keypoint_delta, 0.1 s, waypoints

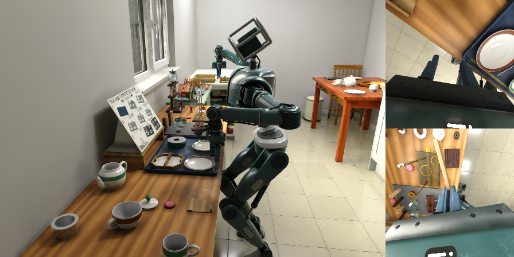R 192 346 2205, 1 100 0, 98 -1 18, 5. L 89 540 1169, 0 100 0, -27 0 96, 49. Base. Camera 1411, -1 33 95, 100 2 0

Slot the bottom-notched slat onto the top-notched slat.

R502500500501499500492500499 L500500501 B481528683
